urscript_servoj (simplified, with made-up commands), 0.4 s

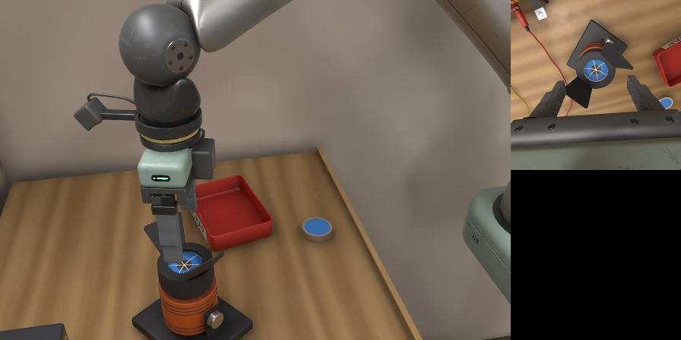R joints 24 41 51 82 -32 73 43, 613 76 184, 0 0 -100, -23 -97 0, 86. Torso joints 511. Camera 600 577 591, -13 -82 -56, -99 16 -1
servoj([0.4218, 0.7143, 0.8975, 1.4232, -0.5640, 1.2715, 0.7543])
rq_move(56)
set_torso([0.511])

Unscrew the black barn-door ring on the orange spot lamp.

servoj([0.3201, 0.6484, 0.7093, 1.4213, -0.4313, 1.2269, 1.5194])
